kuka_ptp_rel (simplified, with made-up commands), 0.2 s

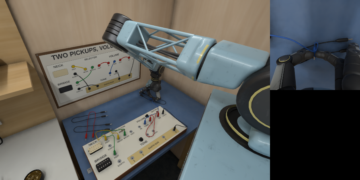R joints 10 86 -51 92 -91 -51 99, 542 -477 4, 3 0 -100, 94 -34 3, 2, tips 0 -15 157, 30 113 166, 0 10 159, -30 113 166. Torso joints 777. Base. Camera 182 341 724, 44 -68 -59, -84 -55 2

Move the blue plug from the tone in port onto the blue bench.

PTP_REL {A1 -0.05, A2 -0.15, A3 -0.01, A4 0.22, A5 0.00, A6 0.00, A7 -0.12}
GRIP(0.0)
SET_thumb({thumb_x 0.0, thumb_y 1.0, thumb_z -1.0})
SET_middle({middle_x 0.0, middle_y -1.1, middle_z -1.0})
